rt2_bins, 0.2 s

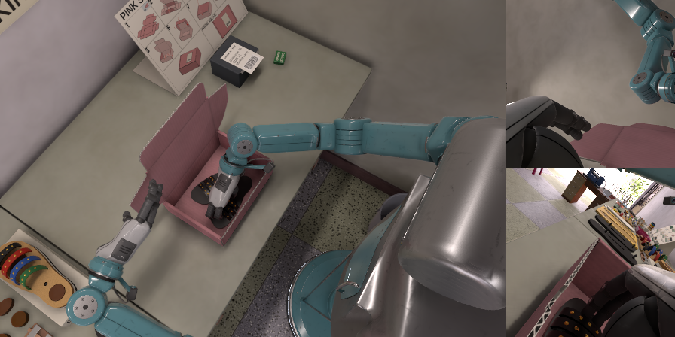R 504 38 828, -2 11 -99, 4 99 11, 41, tips 16 17 124, 21 73 126, 4 74 126. L 609 171 1054, 55 -73 -41, 41 66 -63, 96, tips 15 12 122, 21 -106 124, 4 -106 125. Base. Camera 266 246 1818, 22 -32 -92, -85 -53 -1

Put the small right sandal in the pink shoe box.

0 128 128 128 128 128 128 109 127 122 128 128 136 128 128 136 127 128 128 128 128 128 128 0 128 128 128 128 128 128 128 128 128 128 128 128
